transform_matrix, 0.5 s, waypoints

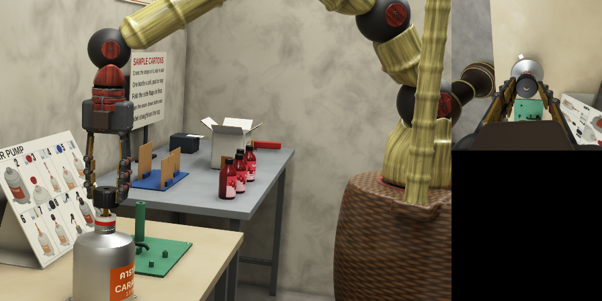R 477 550 989, -1 0 -100, 88 47 -1, 50. Camera -393 1386 1297, 56 -81 -18, -81 -58 6
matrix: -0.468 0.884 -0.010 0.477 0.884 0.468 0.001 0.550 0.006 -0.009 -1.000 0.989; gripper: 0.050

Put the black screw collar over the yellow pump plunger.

matrix: -0.468 0.884 -0.010 0.478 0.884 0.468 0.001 0.550 0.006 -0.009 -1.000 0.969; gripper: 0.044
